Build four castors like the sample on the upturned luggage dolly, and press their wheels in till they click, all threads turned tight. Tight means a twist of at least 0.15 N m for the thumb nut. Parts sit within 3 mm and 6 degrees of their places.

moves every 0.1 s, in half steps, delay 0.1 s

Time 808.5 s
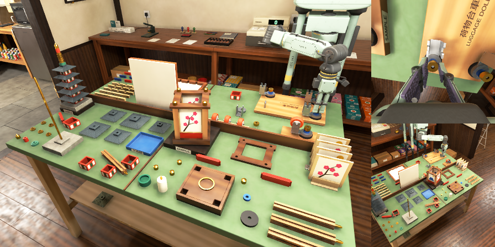C534 R647642480500600500526500597023e614582564

hold
hold
R500498500500500500500
hold
R500498500500492500510
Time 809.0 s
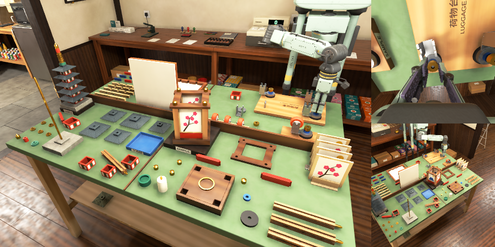C534 R647642480500600500557500582023e614581564

R500498498500456500506
R500498500500416500500
R500500500500394500500e490532497
R500502500500390500500
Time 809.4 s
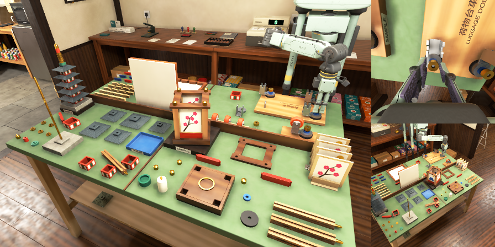C534 R647641480500600500520500598030e613585564

R500502500500392500500e495524495
R500502500500390500500
R500500500500390500500e497520496
R500500500500388500500
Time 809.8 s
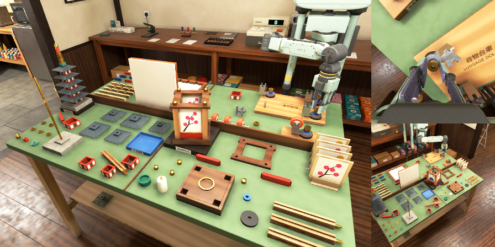C534 R647641480500600500454500589030e612590563

R500500500500390500500e496520497
R500500500500392500500
R500500500500388500500e499518494
R500500500500388500500
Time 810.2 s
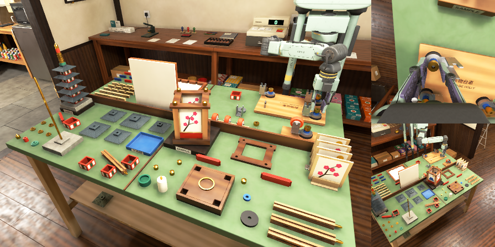C534 R647641480500600500402500520030e611595562

R500500500498390500500e498510500
R500500500500390500500e502486502
R500500500500392500500e502486502
R500500500500396500500
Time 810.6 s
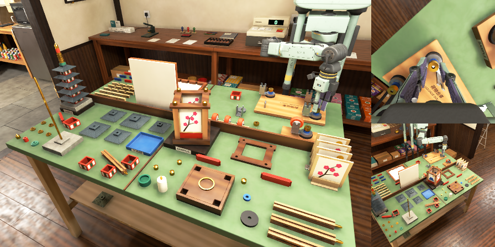C534 R647641480500600500417500444030e611596562

R500500500500432500500
hold
R500500500500496500500
hold
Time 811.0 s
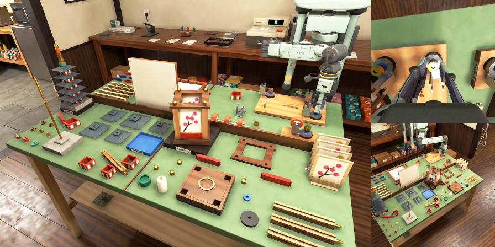C534 R647641480500600500445500416030e611598561

hold
R500500500500548500481e502486502
R500500500500596500500
R500498500500618500500e503474506
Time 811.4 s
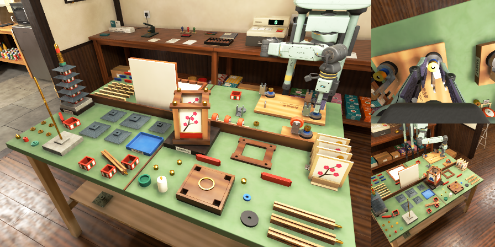C534 R647641480500600500429501430028e611597561

R500500500500620500500
R502500502500618500500e503474506
R502500502500620500500
R502500500500622500500e505472505
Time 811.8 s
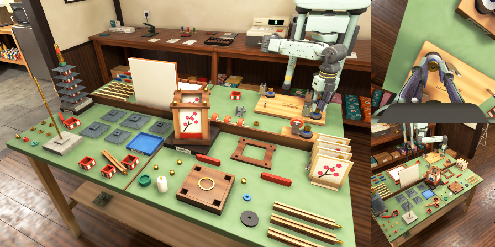C534 R646641480500600500400500508023e612592563

R502498500500620500500
R502498500500622500500e509464505
R502498500500618500500
R502498500500618500500e510468503
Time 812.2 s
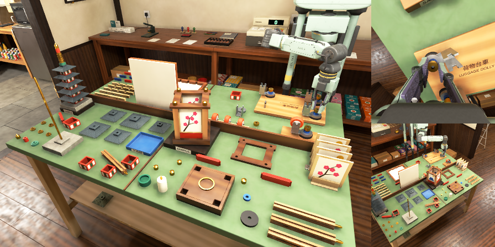C534 R646641480500600500442500581023e613586564

R502498500500620498500e502492500
R502498500500620498500
R502498498500616500500
R502498498500592500500
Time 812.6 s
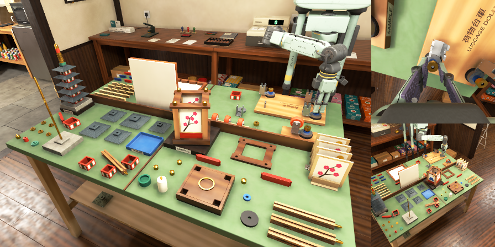C534 R647641480500600500522500598024e614583565

R500498498500564500500
R500498500498532500500
hold
hold
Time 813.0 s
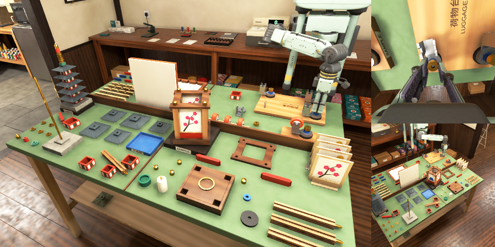C534 R647641480500600500557500582023e615580565

hold
hold
R498500500502502500539
hold
R500500500500500500500
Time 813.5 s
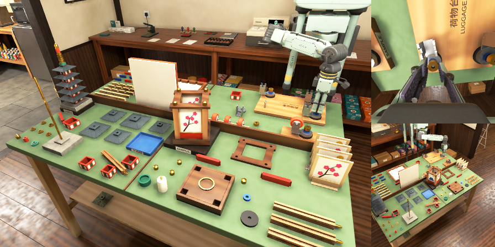C534 R647641480500600500557500582028e615580565

hold
hold
hold
hold
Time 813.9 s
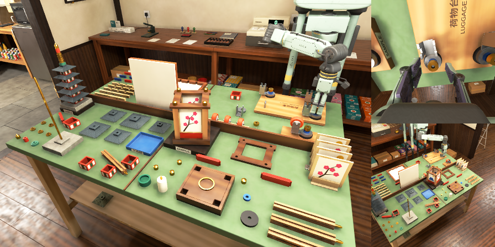C534 R647641480500600500557500582061e615580565

hold
R500490500
R500472500
R500452500
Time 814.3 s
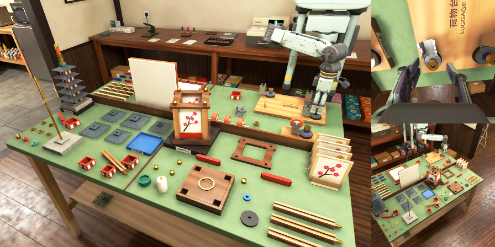C534 R647640480500600500557500582062e615580565

R500438500e503498496
R498440498e503500492
R493456493
R484482484
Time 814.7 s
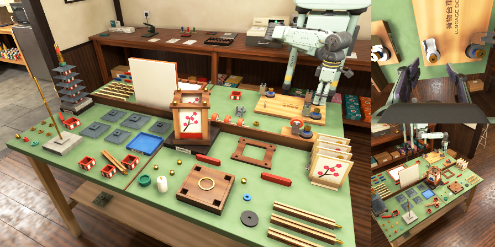C534 R646628480500600500557500582062e615579564

R477514473500502500500
R474530468
R477528475
R486516484
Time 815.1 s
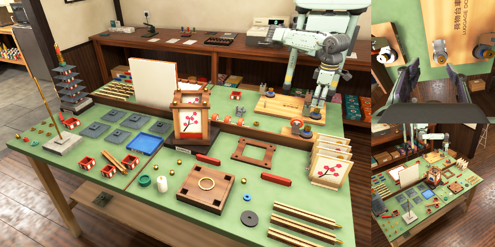C534 R642631474500600500558500582062e616580561

hold
R498502498
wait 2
B501501501
B504505505
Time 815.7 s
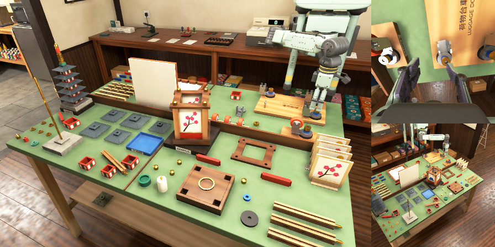C534 R640632473500600500558500582062e616582559

B508510511
B513516517
R502502498 B516521522
B520527527
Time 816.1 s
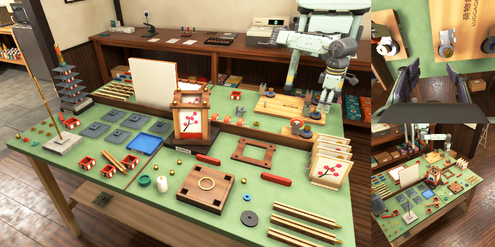C534 R645632468500600500556500583062e620582553

B523531531
B526535535
B529539539
B531541541
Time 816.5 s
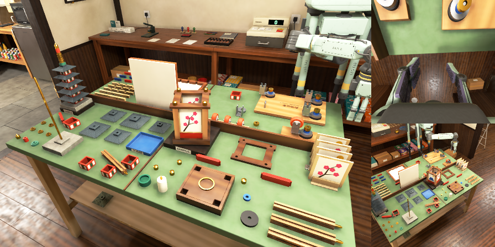C534 R670632447500600500548500588062e636582530

B532544543
B532545545
B533546547
B534546547
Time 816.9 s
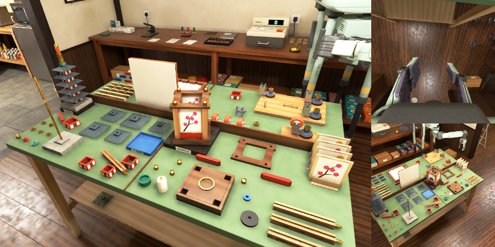C534 R700632426500600500538500592062e661582501

B533545545
B532544544
B530540541
B527537537
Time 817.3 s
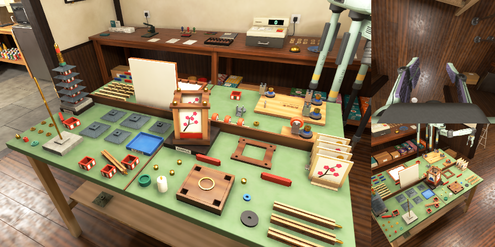C534 R747632403500600500524500597062e692582474

B525534535
B522530530
R500498502500500500500 B520526526
B516520520
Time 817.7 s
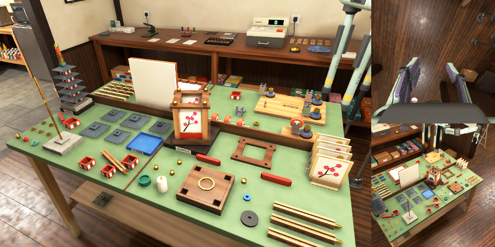C534 R776632392500600500515500599062e718582456

B512515516
B507509510
hold
R498500500 B502502498
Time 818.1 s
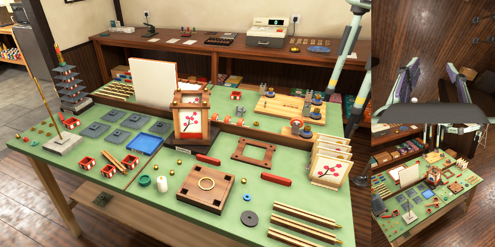C534 R796632386500600500509500600062e731582449

B506503492
B511506487
B517509482
B522511477
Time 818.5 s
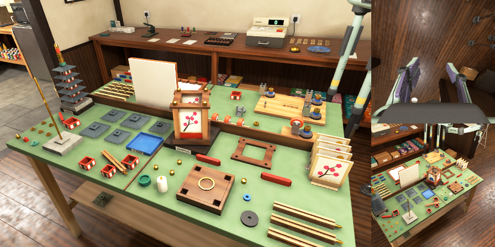C534 R793632384500600500511500599062e730582448

B526513472
B530516467
B534518463
B539520458
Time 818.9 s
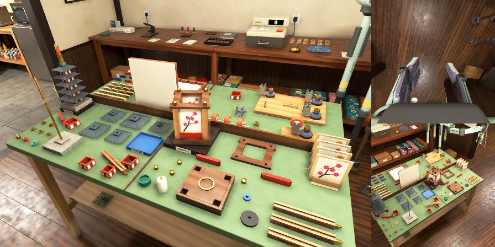C534 R784632374500600500519500598062e726582442

B543521454
B547523448
B551525444
B554526442
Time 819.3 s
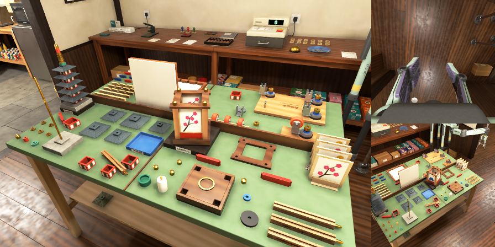C534 R768632358500600500532500595062e719582433

B558528438
B559529436
B561529433
B563530431
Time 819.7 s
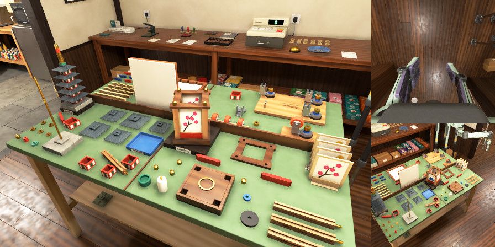C534 R742632340500600500548500588062e707582422

B568531427
B569532426
B570533425
B569533425
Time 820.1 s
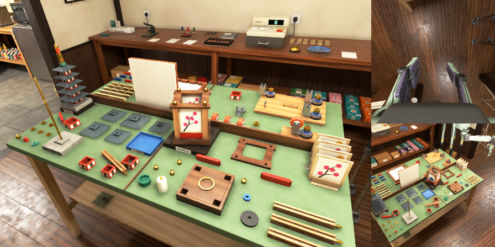C534 R709632325500600500565500576062e692582414

B571533424
B571533424
B571533424
B571533423
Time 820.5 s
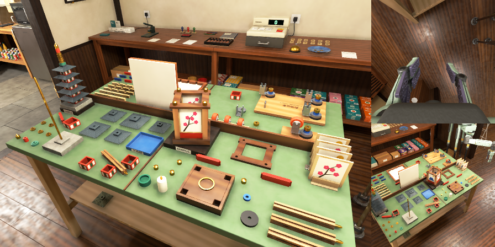C534 R671632318500600500580500560062e674582407

B570532425
B569532426
B567531428
B564531430
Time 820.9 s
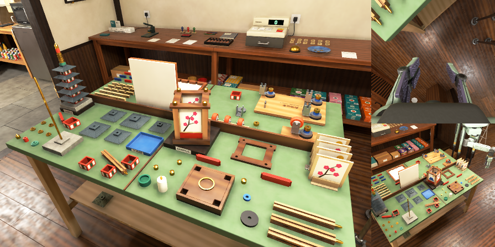C534 R633632319500600500591500541062e655582406

B562530433
B558528437
B556526440
B554526442
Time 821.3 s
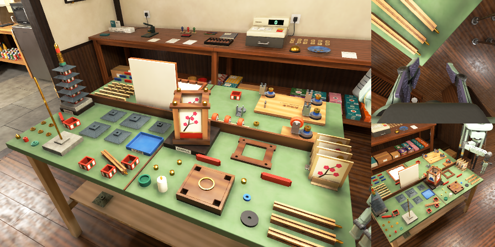C534 R603632325500600500597500525062e638582407

B551525445
B546523449
B543521453
B538519458
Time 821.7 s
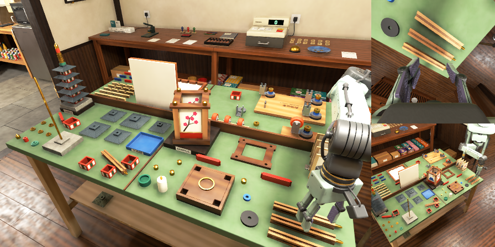C534 R573632338500600500600500507062e624582411

B533517463
B529515468
B525513473
B520511478
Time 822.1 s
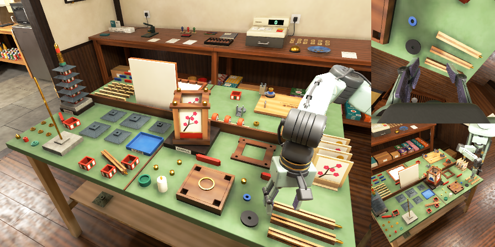C534 R556632348500600500600500496062e615582416

B515509483
B511506488
B506503493
hold
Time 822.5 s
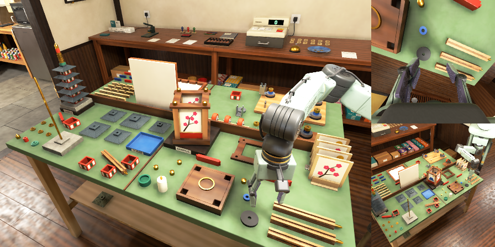C534 R549632354500600500600500490062e611582418

hold
hold
hold
hold
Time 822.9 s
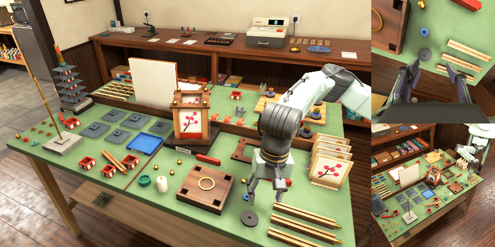C534 R548632354500600500600500490062e611582418

hold
R486502502
R469506506500502500500
R461518507
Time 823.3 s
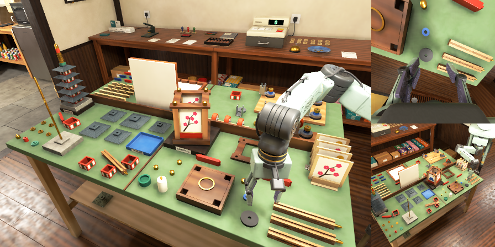C534 R546633355500600500599500490062e611582418

R463528507500502500500
R473534504
R488528502
R498516502
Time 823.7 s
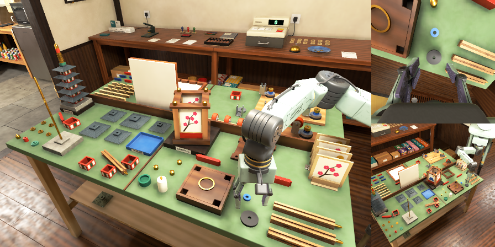C534 R540638356501600500599499489062e607586415

hold
hold
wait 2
R503522496500490500500
R507546495500482500500e501516508
